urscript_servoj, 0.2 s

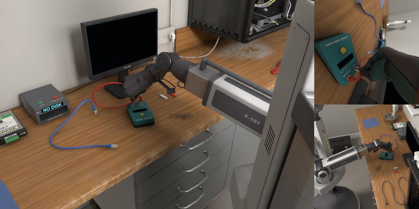R joints -54 100 60 20 -56 -88, 419 568 74, 61 25 -76, -51 85 -13, 0, tips 16 42 124, 22 48 119, 6 53 125, -8 30 67, -17 31 60. Torso joints 460. Camera -504 400 636, 84 7 -54, 8 -100 0
servoj([-0.9386, 1.7371, 0.060, 0.3404, -0.9806, -1.5315])
rq_move(255)
set_thumb([0.016, 0.042, 0.124])
set_index([0.022, 0.048, 0.119])
set_middle([0.006, 0.053, 0.125])
set_ring([-0.008, 0.030, 0.067])
set_little([-0.017, 0.031, 0.060])
set_torso([0.460])

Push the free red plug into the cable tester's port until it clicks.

servoj([-0.9369, 1.7358, 0.061, 0.3437, -0.9810, -1.5326])
set_thumb([0.020, 0.079, 0.102])
set_index([0.020, 0.039, 0.115])
set_middle([0.004, 0.032, 0.113])
set_ring([-0.008, 0.030, 0.065])
set_little([-0.016, 0.031, 0.059])
